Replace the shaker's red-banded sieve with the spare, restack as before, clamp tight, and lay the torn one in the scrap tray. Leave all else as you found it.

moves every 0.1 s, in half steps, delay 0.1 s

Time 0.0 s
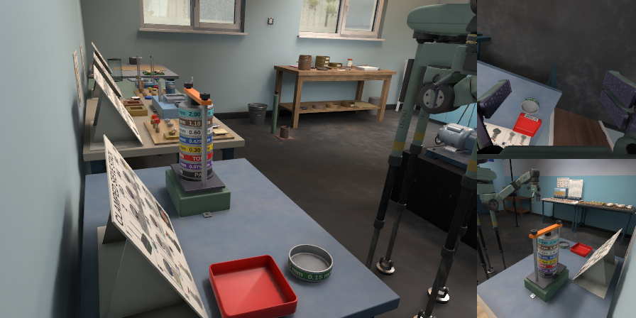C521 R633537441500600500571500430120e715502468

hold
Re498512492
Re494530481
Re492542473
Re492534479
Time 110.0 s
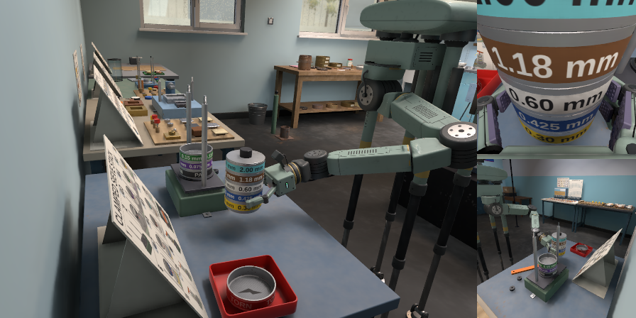C521 R506599451411525463462500592101e644559450

R501396525
R489412549
R479430569
R469456586
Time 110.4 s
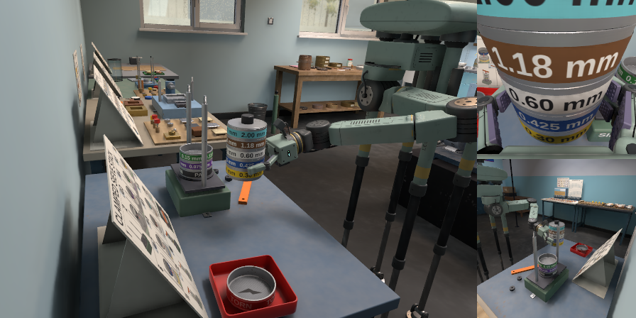C521 R505578461411525463462500592101e640540448

R464476596
R462486599
R462490599
R462490597
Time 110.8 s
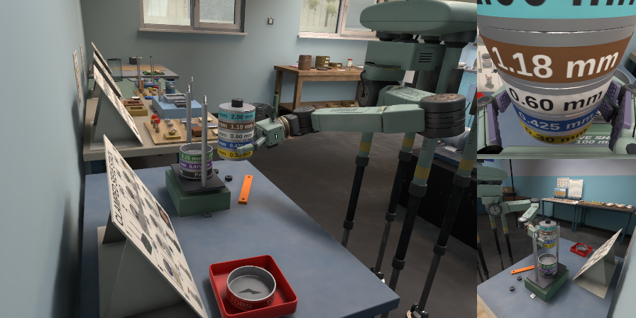C521 R497574481411525462461500592101e619540447

R459490595
R443490575
R424492547
R414494506
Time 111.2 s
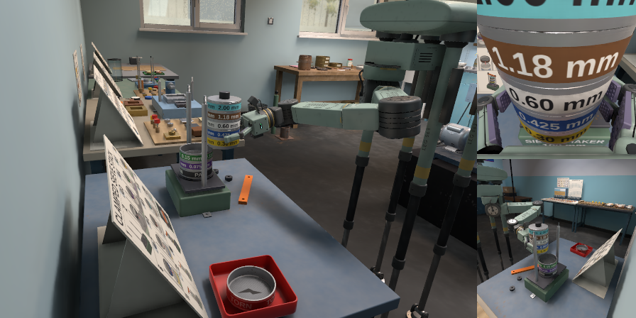C521 R487573496411525462461500592101e601542449

R413494480
R433494470
R453496476
R477496486
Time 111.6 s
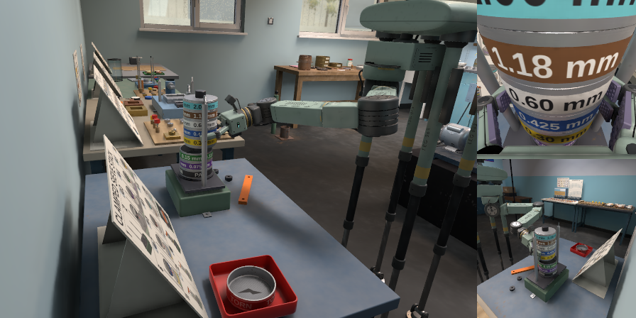C521 R469573493411525463462500592101e588543454

R494494493
hold
hold
hold
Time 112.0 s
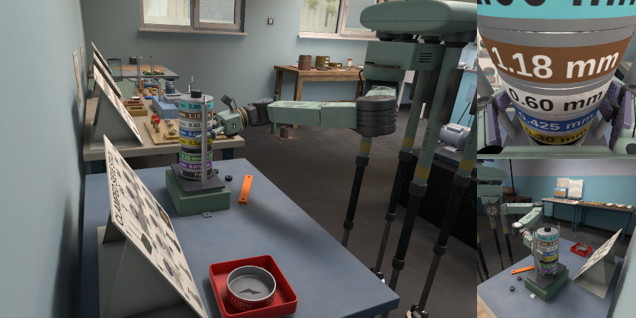C521 R468573492410525463462500592101e588543454

hold
R502508499
R502520499
R501524502
R501520502
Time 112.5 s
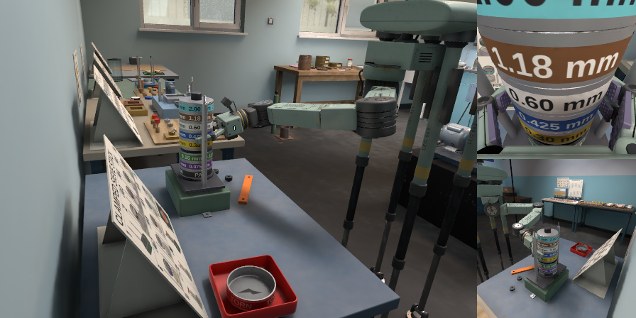C521 R469575492410525463462500592101e588545454

hold
R502502499
hold
hold
R500502500500500500519
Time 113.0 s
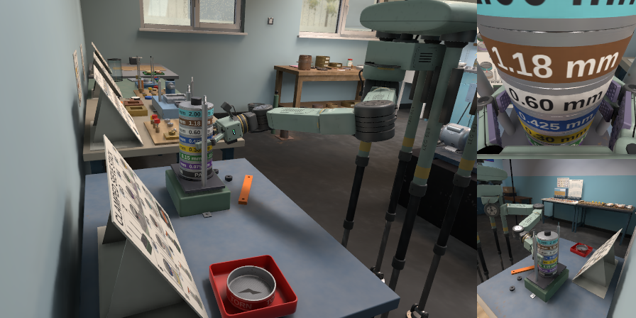C521 R468578492410524463462500592101e588547454

hold
hold
hold
hold
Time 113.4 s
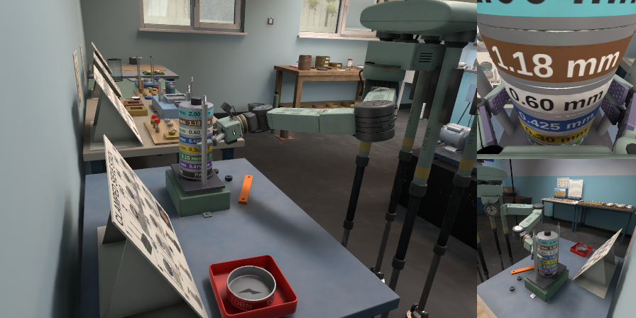C521 R468578492410524463462500592114e588547454

hold
R512500505
R533500513
R554502522504498499490
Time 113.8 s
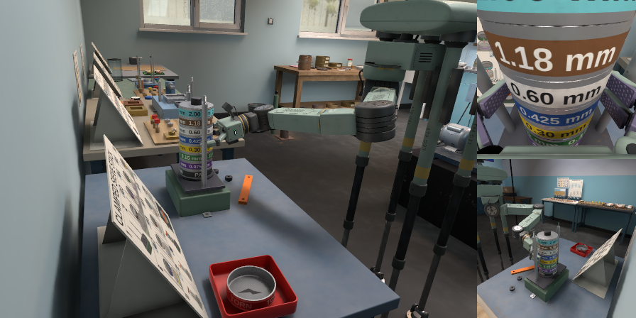C521 R470578493410524463462500592120e588547454

R571508529507494496500
R569514528514488490500
R550520521518484484500
R534526515523480481500
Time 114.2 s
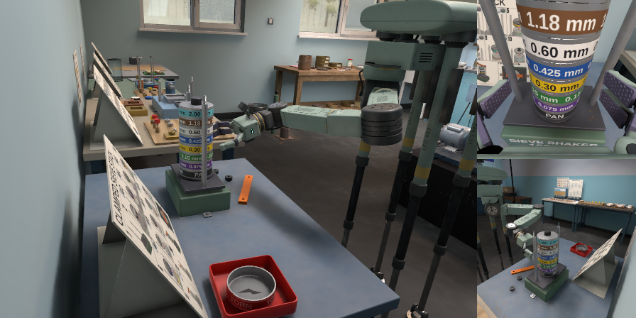C521 R484580499414531460457495590118e592548452

R526528511525478480500
R526528509525478480500
R526526509525480480500
R524526510525480480500
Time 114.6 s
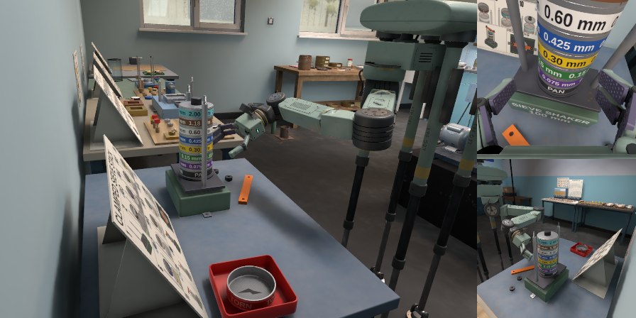C521 R490586501426551455443487581110e588552454

R524526510525480480500
R524526512523480481500
R526526511526480482500
R526526511526478482500
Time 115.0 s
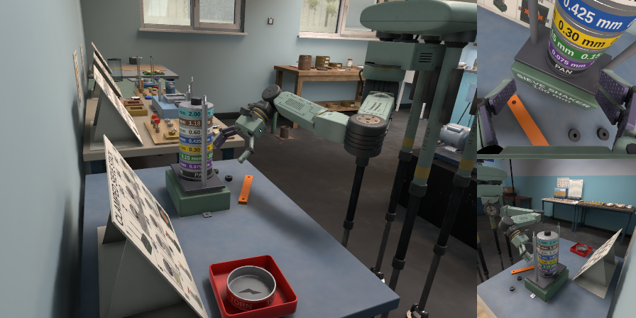C521 R496592503443570457428482567110e584559457

R524526512525480480500e488516510
R524526512525480480500e491498505
R524526510523480481500e494484500
R524524510525480480500e494478500
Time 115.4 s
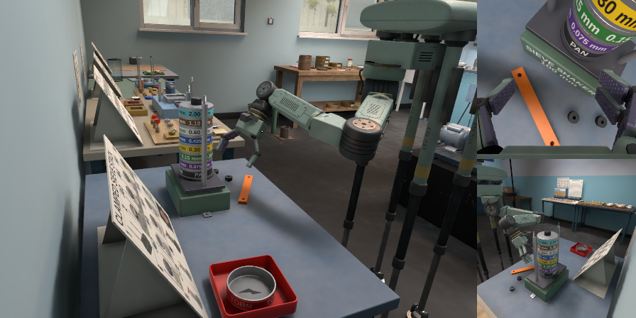C521 R501597505458583463418482553110e582561458

R524524512525480480500e499480496
R526524511525480480460e503482495
R526526511525480480460e505482494
R524526510526480482460e509498495
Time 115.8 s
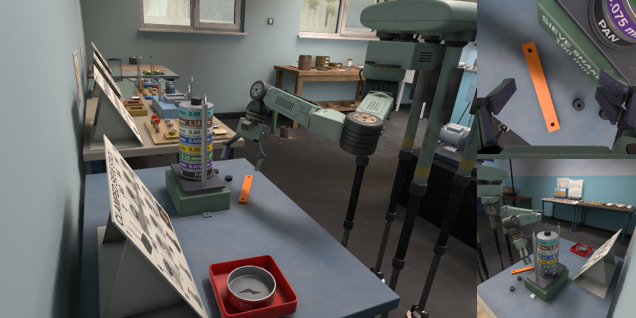C521 R506603508475594475408486538108e582557457

R521526508526480482460e506514500
R519528509525480480460
R514530506523480481460
R510528505521482486466
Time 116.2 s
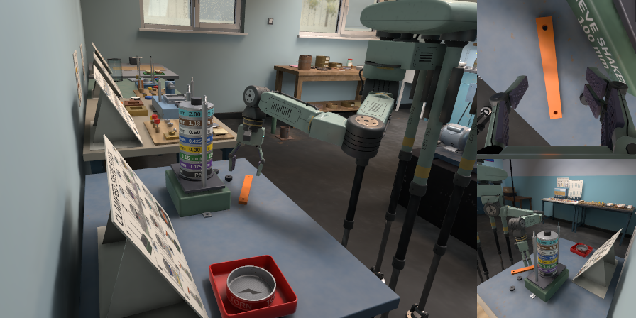C521 R511608510492599490402494521077e583559457

R507522504517486489500
R505512503510492493500
hold
hold
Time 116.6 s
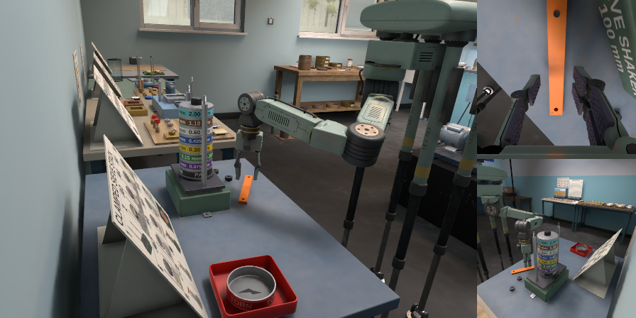C521 R512612510500600500401500512047e585564458

hold
R500524500
R500546500
R500550500
R500542500500500500476
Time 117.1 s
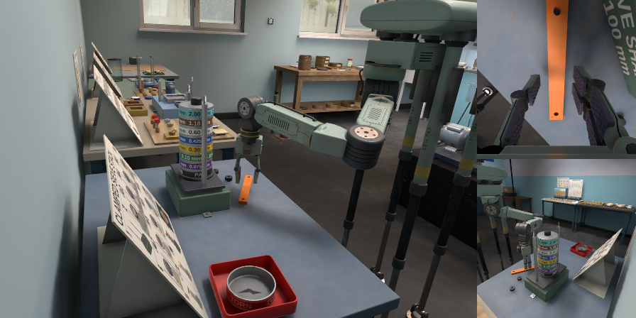C521 R512617510500600500401500512047e585567458

R500524500
R500510500
hold
hold
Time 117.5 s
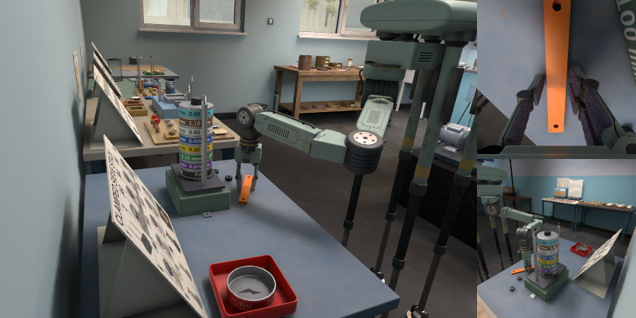C521 R512623510500600500401500512032e586570459

R500500500500500500493
hold
R500498500
R500486500500500500504
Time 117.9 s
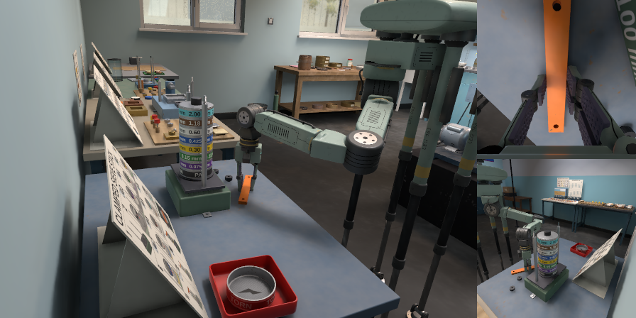C521 R512623510500600500401500512027e586570459

R500466500
R495438497500498500500e490466495
R490412493500492500500e485432490
R483398491500488500500e481412491
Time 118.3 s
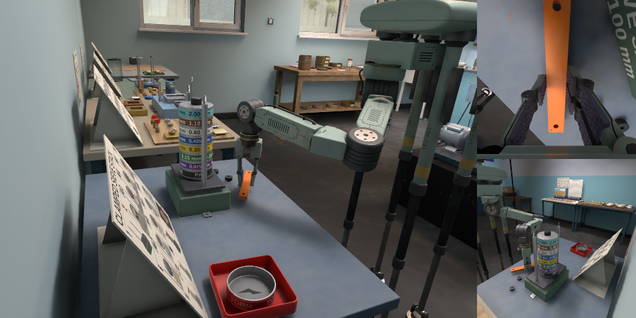C521 R512616510499600500401499512027e585566458

R478396488500484500500e482400495
R475394486500482500500e482400501
R475394486500482500500e483410507
R475392486500482500500e485406513
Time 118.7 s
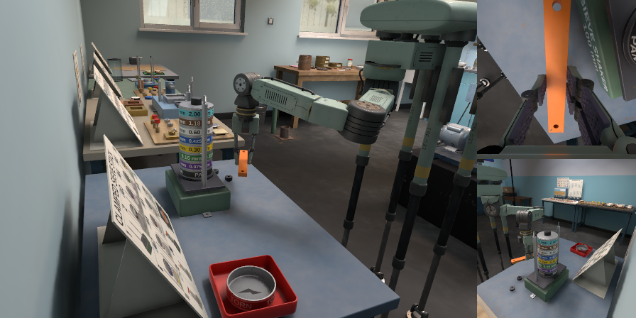C521 R507594508500600500400500501027e581546457

R475394486500480500500e486410517
R473394485500482500500e493410519
R473398487500482500500e493412525
R471396488500482500500e488426529
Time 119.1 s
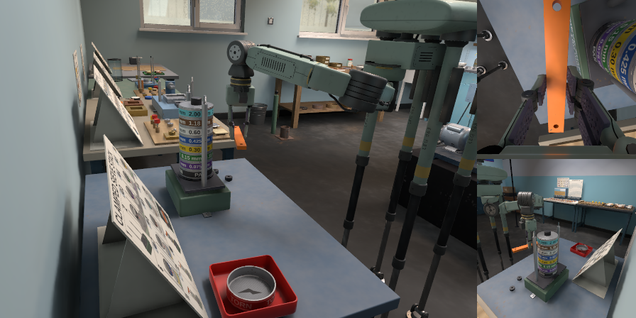C521 R501569504500600500401500485027e578522462

R471398486500482500500e484444530
R464400485500482500500e475448536
R460402485500482500500e469450544
R449406484498482501500e459454554
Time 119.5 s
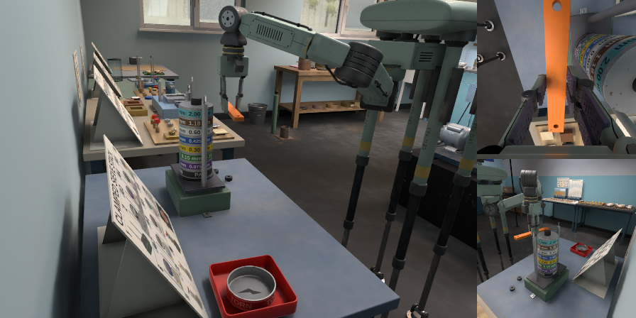C521 R495550502500600501404500474027e575513467

R441420482498484501500e450464563
R424448474498488501500e440478572
R413474467e432494580
R426496470
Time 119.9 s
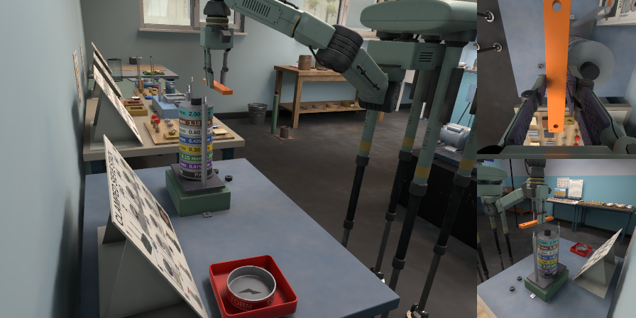C521 R480532497501600501408501462027e560506485

R448502478
R471502488
hold
hold
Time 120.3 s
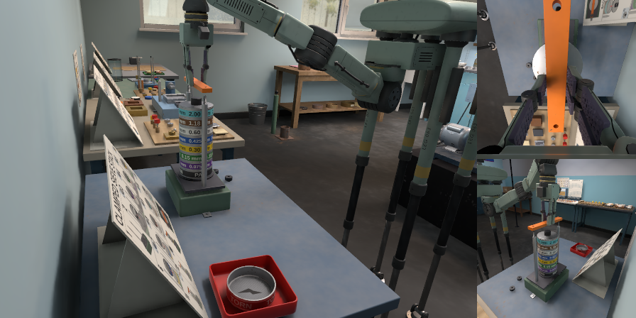C521 R471532493501600501408501462027e553506494

hold
R500510500
R500520500
R500524500
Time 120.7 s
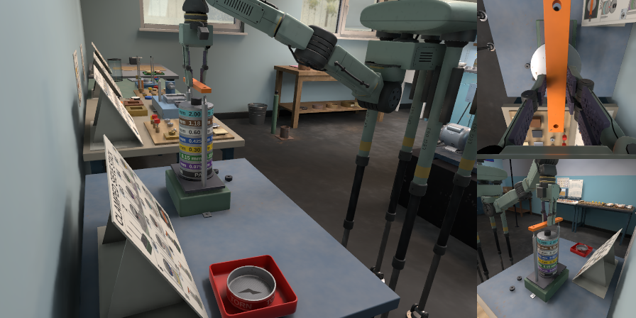C521 R470533493500600500407500462027e554507493

R500522500
R502514499
hold
hold
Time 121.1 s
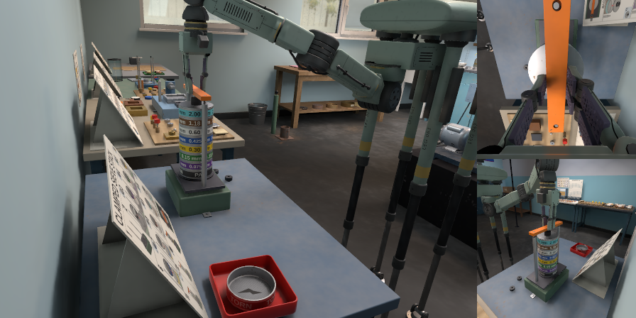C521 R471538493500600500408500462027e555509489

hold
R500510500
R500520500
R500516500
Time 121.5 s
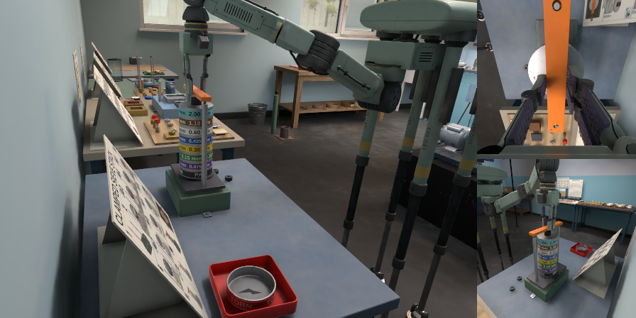C521 R471539493500600500408500462027e555510488

hold
hold
R500502500500498500516
hold
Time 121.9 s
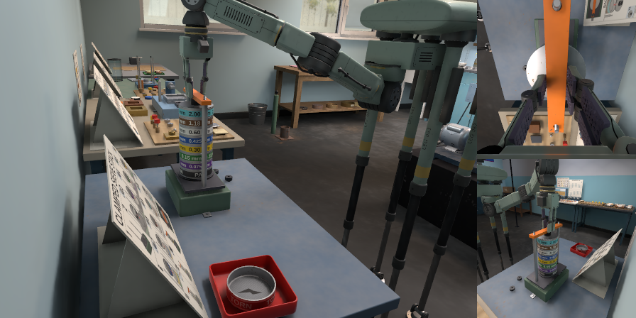C521 R471540493500600500408500462027e555511488

hold
hold
hold
hold
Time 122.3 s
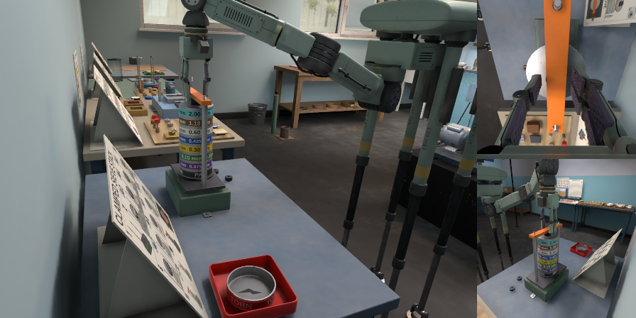C521 R471541493500600500408500461044e555511488

R500494500
R500486500
R500474500
R500466500
R511466517500494500500e509476508
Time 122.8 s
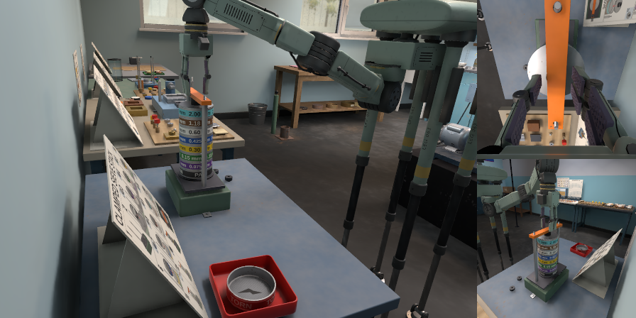C521 R471538493500600500408500461044e554510489

R535476548500480500500
R553488574500468500500
R560496583500464500500e541486461
R559508581502464499500e535488469
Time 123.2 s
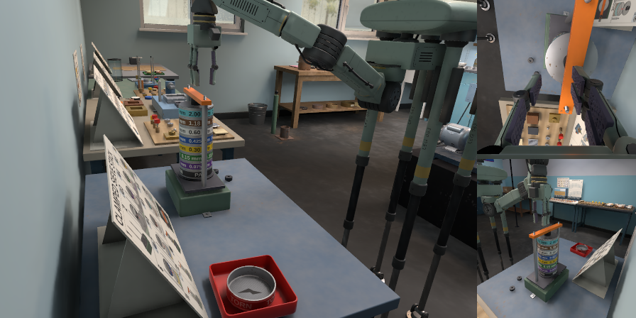C521 R477532502500600499414499449044e559506486

R556518577502462499500e530490474
R548532565502462499500
R541546555502462499500
R531562543503462497500
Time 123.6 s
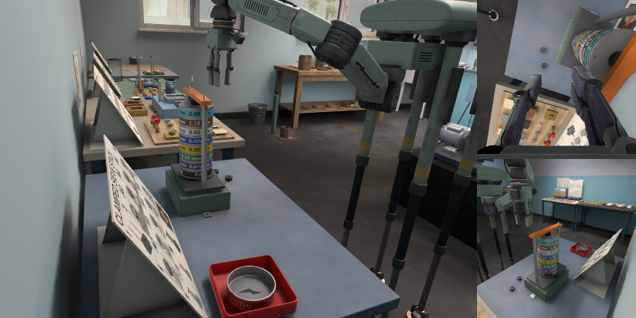C521 R489536518499600499430498428044e566503480

R522574531503462497500e507518481
R514588521502462499500e506522479
R510598512500462500500e505528480
R505606509502462499500e501536481
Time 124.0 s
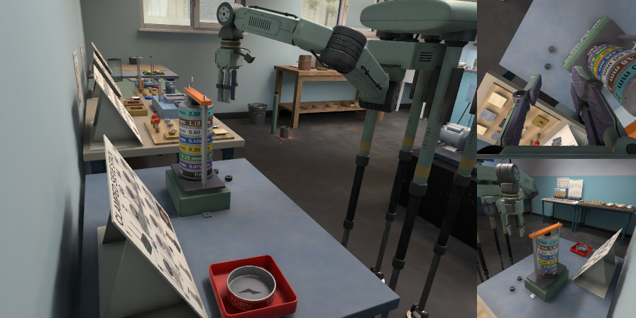C521 R494551525500600499453499412044e568507476

R504608505502464499500e497540482
R504608505500464500500e495538485
R504606505500462500500e493536490
R504608505501462502500e495538489
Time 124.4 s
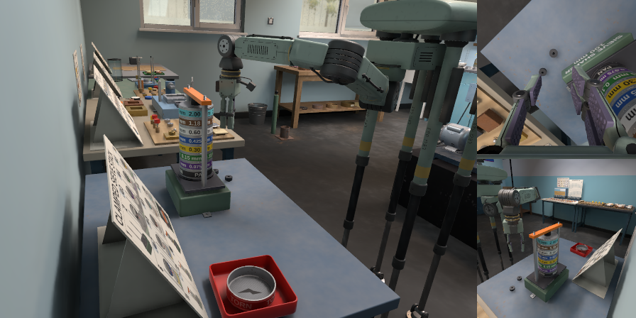C521 R495574526500600499479500402044e567515472

R504606505501464502500e491540492
R506604505500464500500e490540495
R504598505500466500500e489542497
R504588505501470502500e493538496
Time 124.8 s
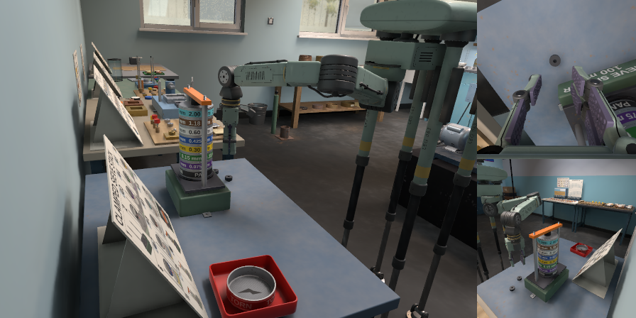C521 R496597527500600499507499400044e565523471

R501566504501476502500e493530498
R501542502500484500500e496518499
R500518500
hold
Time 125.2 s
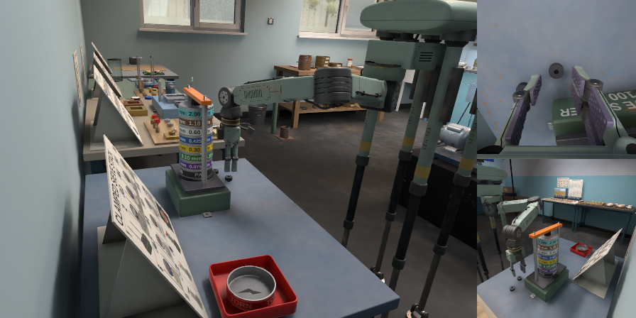C521 R496612528500600500525499403044e563530471

hold
R500522500501492502500
R500544500501484502500
R502550499500484500500
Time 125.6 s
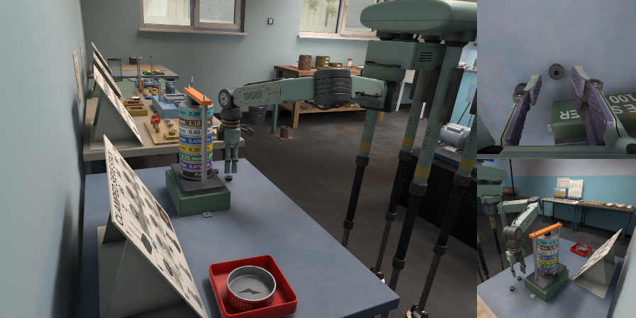C521 R496614528500600500527500404044e563531471

R500540500500486500481
R500524500e495508504
hold
R500500500
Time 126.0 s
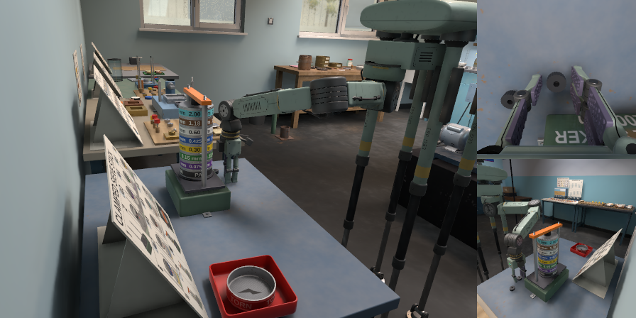C521 R496623528500600500537500407038e561535471

hold
R500500500500498500496
hold
hold
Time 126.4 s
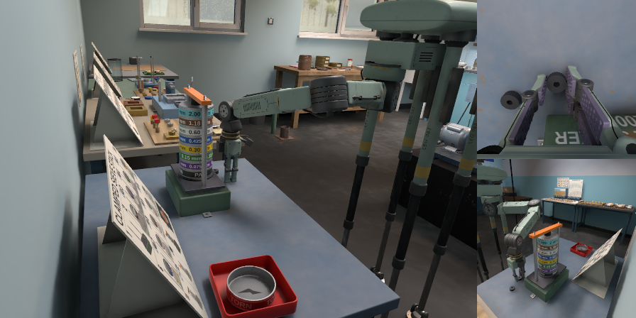C521 R496623528500600500537500407026e561535471

hold
R500474500500492500500
R498446501502482499500
R496414499500472500500e509452502
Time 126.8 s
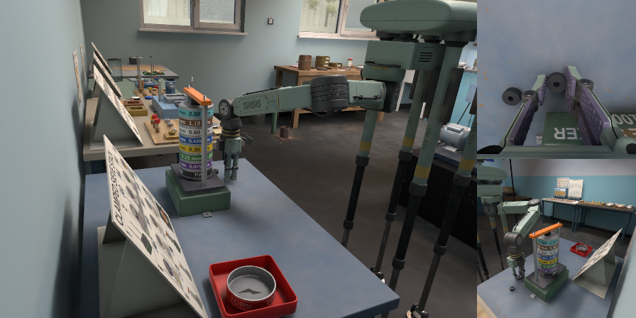C521 R496619528500600500541500409026e562534471

R495398497500466500500e513440502
R493390498500462500500e512438507
R491388496499460498500e511442509
R491384496499460498500
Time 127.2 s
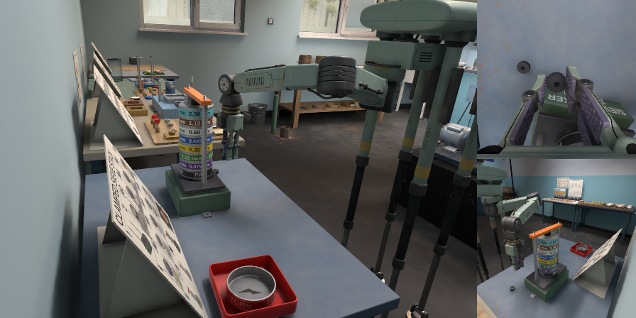C521 R495598528499600500563500423026e564523471

R491388498500462500500e508468506
R491388498500462500500e501488504
R491388496500460500500e496488509
R491390498499460498500e497468520
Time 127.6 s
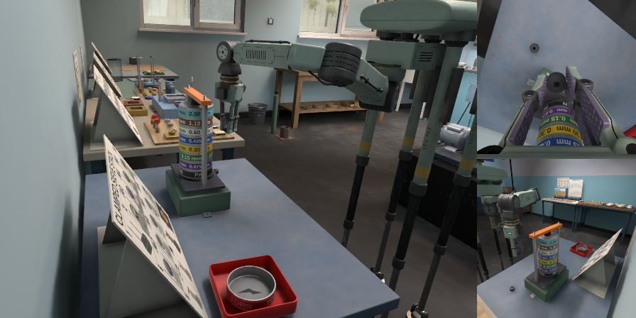C521 R493573527499600500583500444026e566515473

R491388498499460498500e500450527
R488392495500462500500e501444531
R481400493500462500500e494466529
R469410488500460500500e479484533
